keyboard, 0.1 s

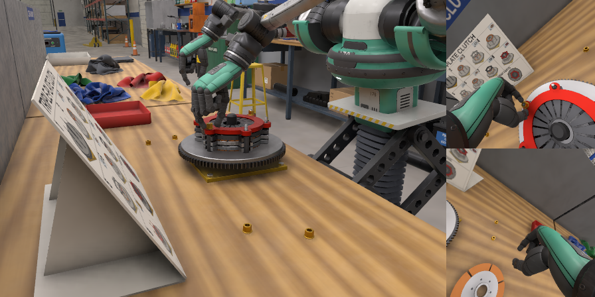R -91 181 1161, 1 100 -1, -98 1 -21, 10, tips 15 29 125, 15 64 125, 7 44 75, -10 40 67, -22 39 60. L -30 222 824, 1 100 0, 94 -1 35, 8, tips 15 -31 124, 15 -64 125, 7 -43 69, -10 -41 63, -21 -39 56. Base. Camera 342, 0 32 95, 100 1 0

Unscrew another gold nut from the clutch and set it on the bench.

L> s1 e10
